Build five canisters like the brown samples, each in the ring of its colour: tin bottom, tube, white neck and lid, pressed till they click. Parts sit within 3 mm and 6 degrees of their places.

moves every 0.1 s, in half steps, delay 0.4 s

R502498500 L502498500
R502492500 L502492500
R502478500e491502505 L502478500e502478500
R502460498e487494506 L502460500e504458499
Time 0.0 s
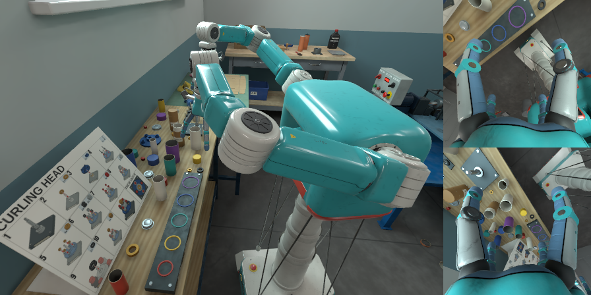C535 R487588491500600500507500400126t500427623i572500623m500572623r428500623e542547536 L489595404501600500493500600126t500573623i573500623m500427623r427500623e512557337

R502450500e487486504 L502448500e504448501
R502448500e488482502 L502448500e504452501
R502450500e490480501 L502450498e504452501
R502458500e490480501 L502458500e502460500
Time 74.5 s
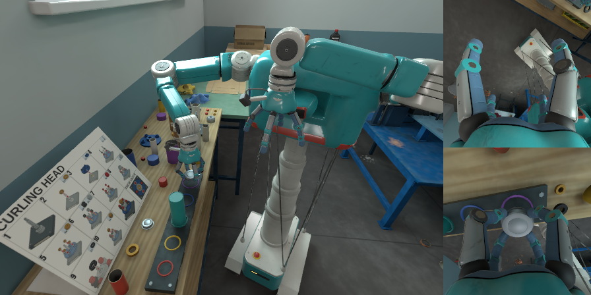C535 R471650420500600499588500548049t500469623i531500623m500532623r469500623e443573482 L533578377500600501412500547126t500573623i573500623m500427623r427500623e603538361

R498510502502500498500
R494522503
R494528503500500498500
R496524501
R500518502
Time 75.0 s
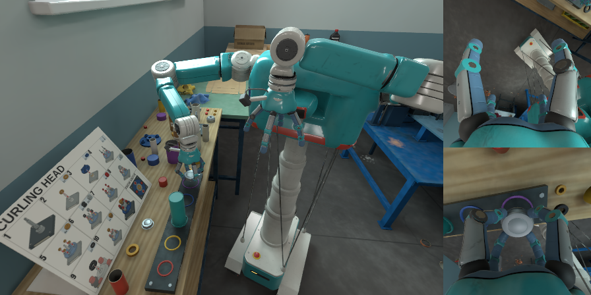C535 R471651420500600499588501548049t500469623i531500623m500532623r469500623e443573482 L533578377500600501412500547126t500573623i573500623m500427623r427500623e603538361

R500510500
R500506500500496500500
R502504500500490500500
R502500502500486500500e498492498
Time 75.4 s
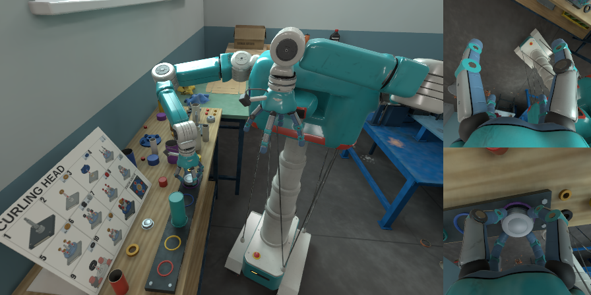C535 R470656420501600500588499548049t500469623i531500623m500532623r469500623e444576482 L533578377500600501412500547126t500573623i573500623m500427623r427500623e603538361

R502500500500484500500
R500500500500484500500
R500500500498488500500
R500500502
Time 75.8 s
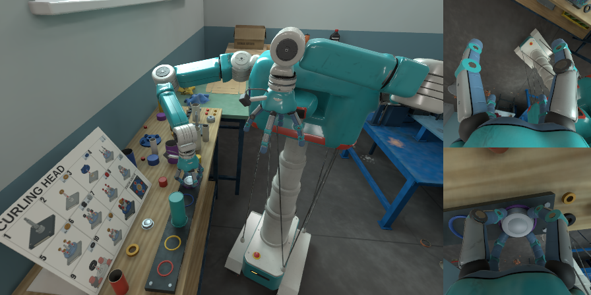C535 R470659420501600500586499551049t500469623i531500623m500532623r469500623e444577482 L533578377500600501412500547126t500573623i573500623m500427623r427500623e603538361

R499500504500498500500
hold
hold
R500500502t500502499i496500499m500496499r504500499
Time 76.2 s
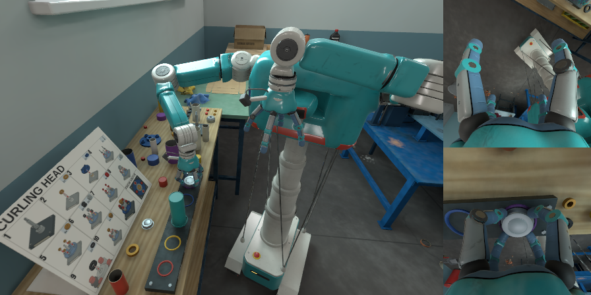C535 R470659420501600500581499559049t500469623i531500623m500532623r469500623e444576481 L533578377500600501412500547126t500573623i573500623m500427623r427500623e603539361

Rt500500499i499500500m500499500r501500500
R502498502t500498500i502500500m500501500r499500500
R502496502t500497500i503500500m500503500r497500500
Rt500496500i504500500m500504500r496500500
Rt500492500i509500500m500508500r492500500
Rt500492500i510500500r492500500
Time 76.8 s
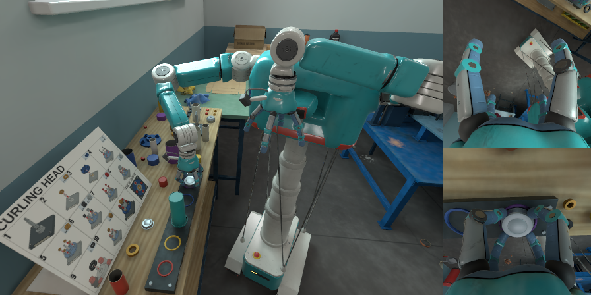C535 R470659420501600500580499560050t500469622i531500622m500533623r468500623e444576481 L533578377500600501412500547126t500573623i573500623m500427623r427500623e603539361

Rm500506500
Rt500496500r496500500
R500496500t500498500
R500492500t500499501i501500501
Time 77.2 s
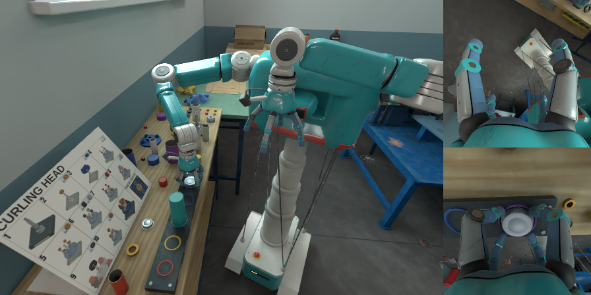C535 R470659420501600500580499560060t500464622i535500622m500537623r464500623e444576481 L533578377500600501412500547126t500573623i573500623m500427623r427500623e603539361

R500486500
R502472502
R502458502500502500500
R499440506
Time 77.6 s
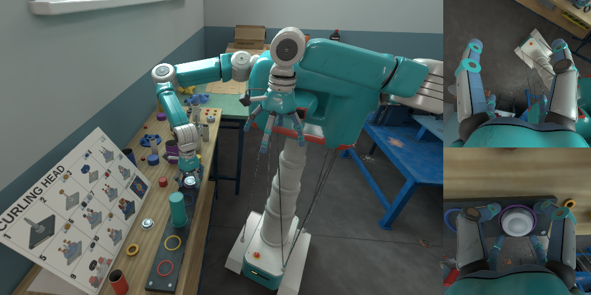C535 R470659420501600500580499560071t500457622i543500622m500542623r458500623e444576481 L533578377500600501412500547126t500573623i573500623m500427623r427500623e603539361

R495426511500504500500
R489412523500508500500
R481410538502514500500
R469422555502520500500
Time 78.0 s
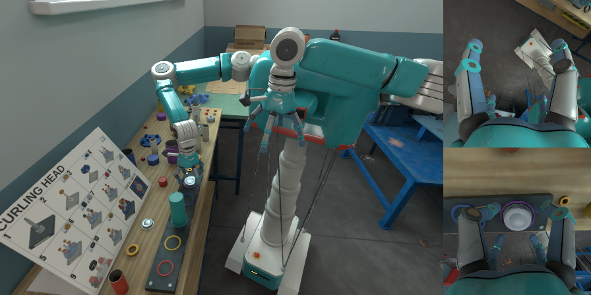C535 R470655420501600500580499560072t500457623i543500623m500543623r457500623e443573482 L533578377500600501412500547126t500573623i573500623m500427623r427500623e603539361

R461440572500526500500
R455462583500532500500
R450480588500534500500
R448494590500534500500
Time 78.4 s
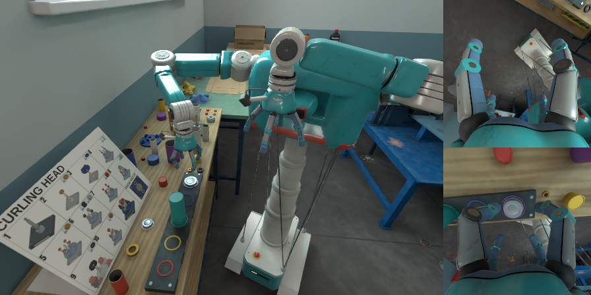C535 R467636424501600500584499555072t500457623i543500623m500543623r457500623e443563489 L533578377500600501412500547126t500573623i573500623m500427623r427500623e603539361

R450500588502534500500
R456504577502532500500
R464508564500526502500
R472512549500518502500
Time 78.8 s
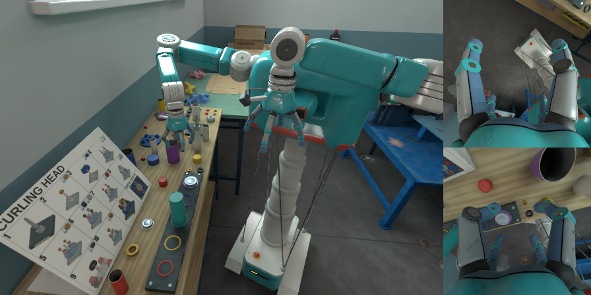C535 R459627439501600500593499538072t500457623i543500623m500543623r457500623e446551509 L533578377500600501412500547126t500573623i573500623m500427623r427500623e603539361

R482516534500512500500
R492514517500506500500
R497512506
R500508500
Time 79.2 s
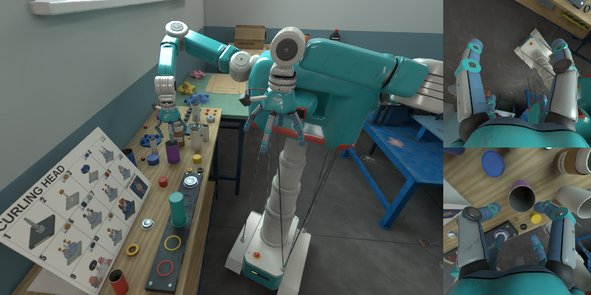C535 R449628457500600500599500514072t500457623i543500623m500543623r457500623e453542522 L533578377500600501412500547126t500573623i573500623m500427623r427500623e603539361

hold
hold
R502498500
hold
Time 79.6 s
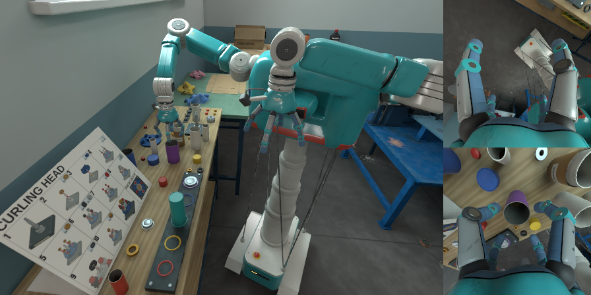C535 R445632463500600500600500507072t500457623i543500623m500543623r457500623e455541524 L533578377500600501412500547126t500573623i573500623m500427623r427500623e603539361

hold
R502512502t500501500i499500500m500499500r501500500
R502530502t500505499i493500499m500493499r507500499
R502544500t500501500i499500500m500499500r501500500
R502548500
R502540500i502500500
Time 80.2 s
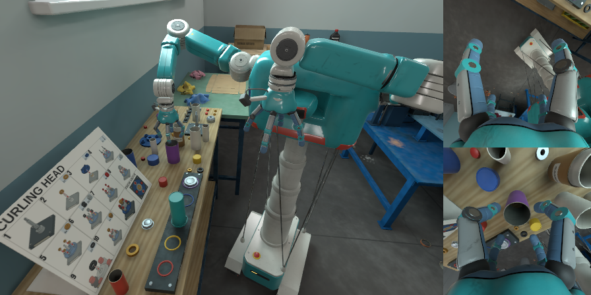C535 R446632462500600500600500507072t500457623i543500623m500543623r457500623e454541523 L533578377500600501412500547126t500573623i573500623m500427623r427500623e603539361

R500528502
R500516502
R500510502
hold
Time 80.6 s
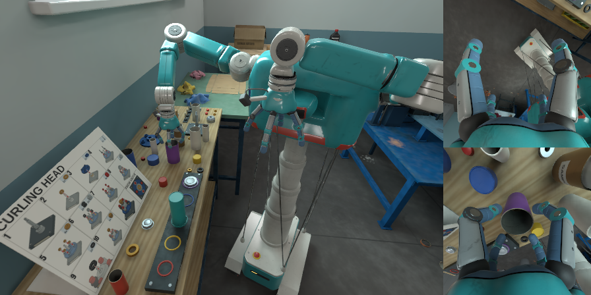C535 R446640462500600500600500507067t500460623i540500623m500540622r460500623e452546521 L533578377500600501412500547126t500573623i573500623m500427623r427500623e603539361

hold
R502496500
hold
Rt500504500i496500500m500496500r504500500
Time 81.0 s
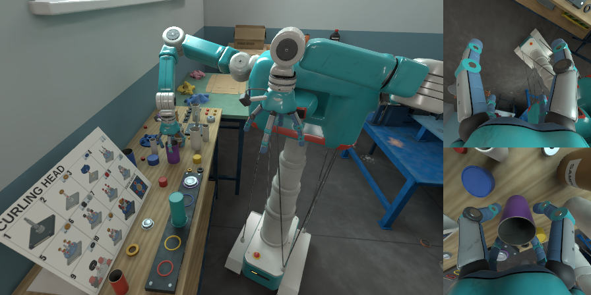C535 R446646463500600500600500507069t500459623i542500623m500541623r459500623e450548519 L533578377500600501412500547126t500573623i573500623m500427623r427500623e603539361

Rt500512500i488500500m500488500r512500500
Rt500512500i488500500
Rt500502500i497500500m500497500r503500500
Rt500507497i490500497m500489497r511500497
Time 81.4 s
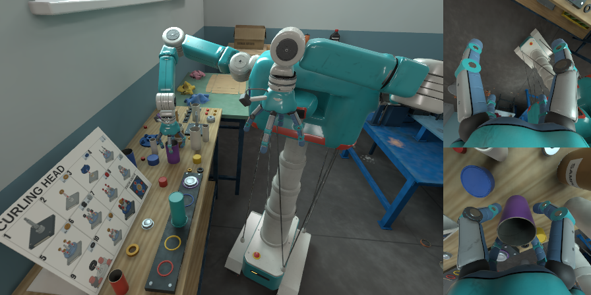C535 R446646463500600500600500507069t500459623i542500623m500541623r459500623e450549519 L533578377500600501412500547126t500573623i573500623m500427623r427500623e603539361

Rt500515494i479500492m500478492r521500492
Rt500520492i473500489m500472489r528500489
hold
Rr526500490
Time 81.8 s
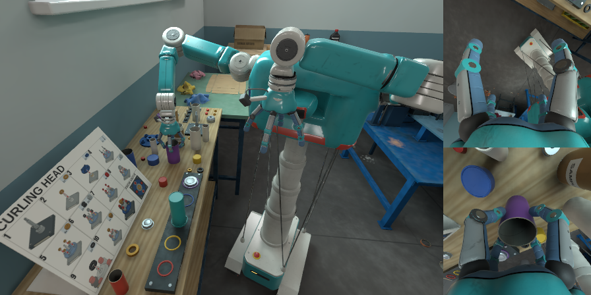C535 R446646462500600500600500507054t500467624i534500623m500534623r466500623e450548519 L533578377500600501412500547126t500573623i573500623m500427623r427500623e603539361

hold
hold
R502482500
R502464496
R510446487500496500500
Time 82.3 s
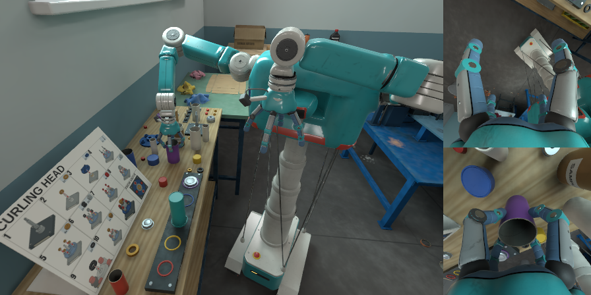C535 R446646462500600500600500507050t500468622i533500622m500532622r468500622e450548519 L533578377500600501412500547126t500573623i573500623m500427623r427500623e603539361

R517438474500490500500
R530438451500482500500
R543448431500474500500
R553464416500468500500e471528440
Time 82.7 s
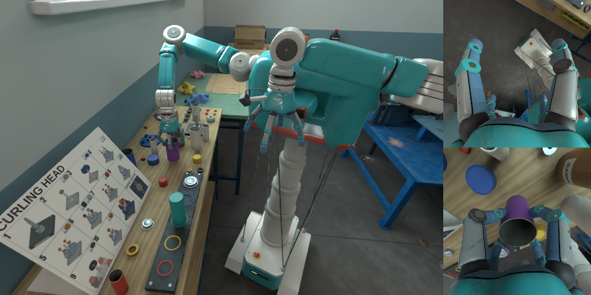C535 R446643462500600500600500507050t500468622i532500622m500532622r468500622e451547520 L533578377500600501412500547126t500573623i573500623m500427623r427500623e603539361

R556480410500466500500e468538419
R556492408500466500500
R556500410500468500500
R550504422500472500500
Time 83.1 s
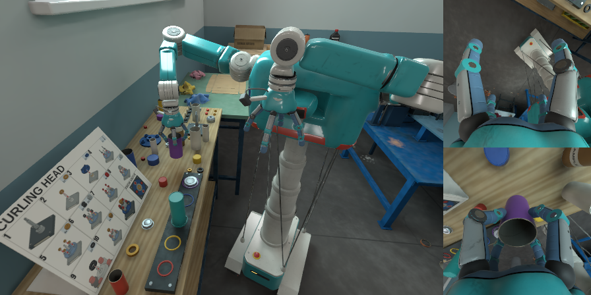C535 R453630450500600500597500523050t500468622i532500622m500532622r468500622e450547517 L533578377500600501412500547126t500573623i573500623m500427623r427500623e603539361

R543506433500476500500
R530510451498482500500
R520514470498488500500
R510514487
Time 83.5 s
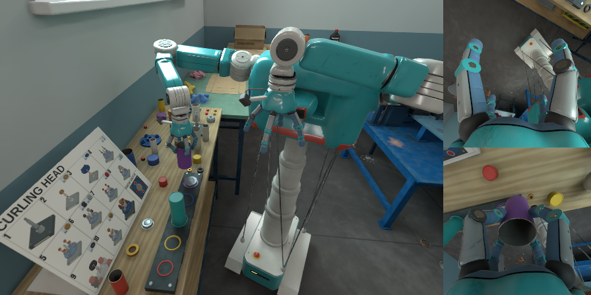C535 R465629430500600500589500546050t500468622i532500622m500532622r468500622e444556498 L533578377500600501412500547126t500573623i573500623m500427623r427500623e603539361

R504512497500498500500
R502508500
R500504502
hold
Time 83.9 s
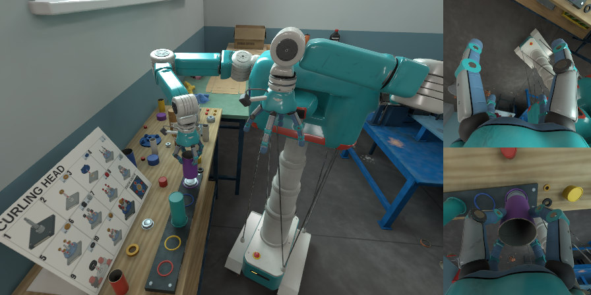C535 R471632420500600500583500556050t500468622i532500622m500532622r468500622e443562485 L533578377500600501412500547126t500573623i573500623m500427623r427500623e603539361

hold
hold
R496504501500500498500
R492510503501500496500
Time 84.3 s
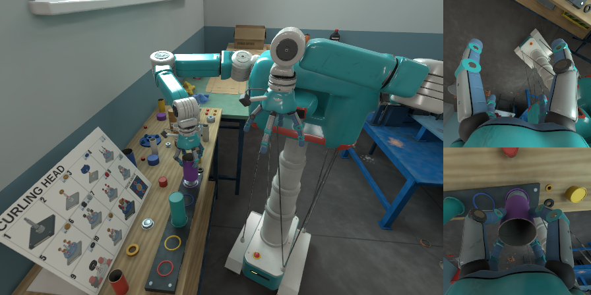C535 R471634420500600500583500556050t500468622i532500622m500532622r468500622e443564484 L533578377500600501412500547126t500573623i573500623m500427623r427500623e603539361

R494514503501500496500
R498514504
R500514502
R500512500
R502510500
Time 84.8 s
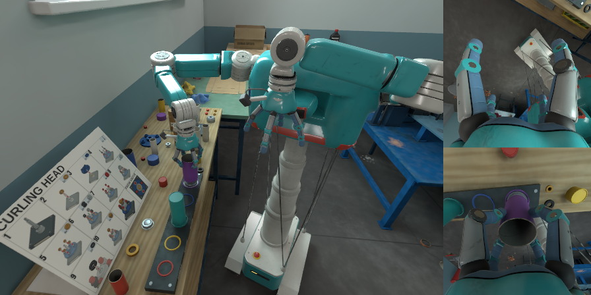C535 R470636420502600500583499556050t500468622i532500622m500532622r468500622e443565484 L533578377500600501412500547126t500573623i573500623m500427623r427500623e603539361

R502508502t500517494m500474489
R502506502
R500504502
R500506502
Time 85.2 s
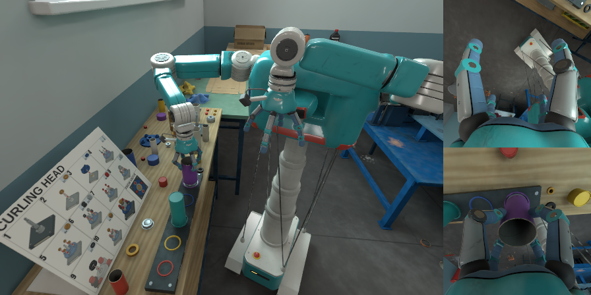C535 R469639420502600501583498556050t500468622i532500622m500532622r468500622e443566484 L533578377500600501412500547126t500573623i573500623m500427623r427500623e603539361

hold
hold
R502496502
R502490502500502500500
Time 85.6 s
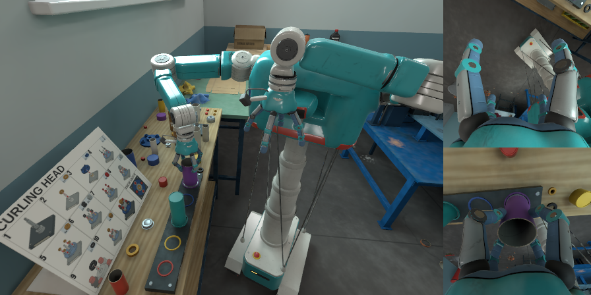C535 R469640420502600500583498556050t500468622i532500622m500532622r468500622e443567484 L533578377500600501412500547126t500573623i573500623m500427623r427500623e603539361

R502488502500512500500
R502488502500520500500
R500492502500520500500
R500498502500518500500
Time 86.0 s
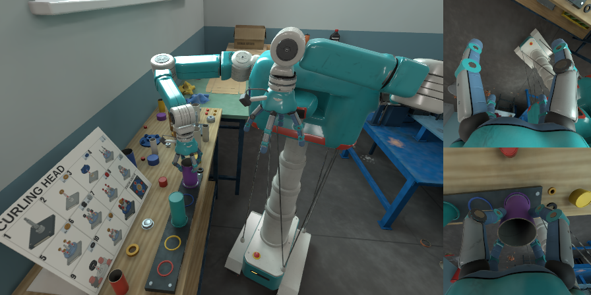C535 R469640420503600501583498556050t500468622i532500622m500532622r468500622e443567484 L533578377500600501412500547126t500573623i573500623m500427623r427500623e603539361

R500504502
R502506502
R502506502
R502506500
